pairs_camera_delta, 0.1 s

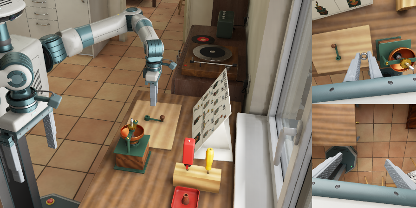R -313 145 917, -1 84 54, -36 50 -79, 128. L -10 -11 1578, 0 84 54, -20 53 -83, 21. Base. Camera 1080, 1 -84 -54

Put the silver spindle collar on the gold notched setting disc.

R: position x=+0 y=+0 z=+0 rotation rx=+0.0 ry=+0.1 rz=-0.1 | L: position x=-45 y=+6 z=-59 rotation rx=+0.0 ry=-0.1 rz=+0.3 grip=-8 | base forward=+0 left=+0 turn_left=+0.0
